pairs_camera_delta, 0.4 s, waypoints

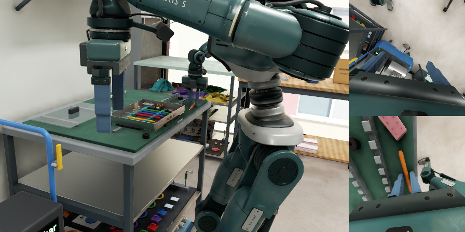R 87 -58 1474, -4 95 30, 96 12 -26, 18. L -104 -6 542, -4 95 30, -1 30 -95, 110. Base. Camera 1251, 4 -95 -30

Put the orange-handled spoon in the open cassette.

R: grip=-18 | L: position x=+0 y=+0 z=+0
